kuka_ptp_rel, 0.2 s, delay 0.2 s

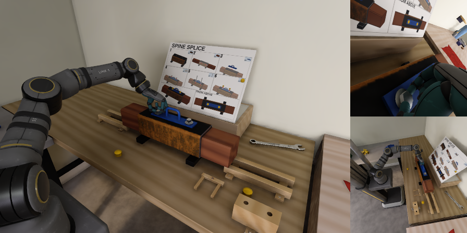R joints -53 65 -73 64 26 72 70, 592 70 951, 0 0 -100, 34 -94 0, 6, tips 13 26 90, 15 50 92, 6 37 53. Torso joints 509. Base. Camera 18 -418 1348, 72 50 -48, 57 -82 -2

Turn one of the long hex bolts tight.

PTP_REL {A1 -3.87, A2 -6.44, A3 2.31, A4 10.29, A5 -0.61, A6 -13.20, A7 -14.54}
GRIP(7.0)
SET_thumb({thumb_x -0.9, thumb_y -3.1, thumb_z 1.0})
SET_index({index_x -1.0, index_y 3.0, index_z 1.0})
